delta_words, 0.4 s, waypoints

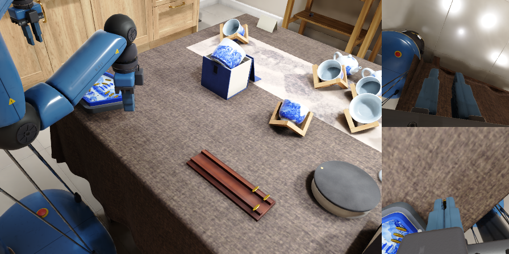R -153 538 690, 0 100 -1, 4 -1 -100, 5. L -552 526 1048, 0 100 0, 57 0 82, 22. Base. Camera 1383, 3 66 75, 100 -4 0

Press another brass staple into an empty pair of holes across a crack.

R left 79 down 3 away 73 tipaway 1 cw 11 close 5 L right 0
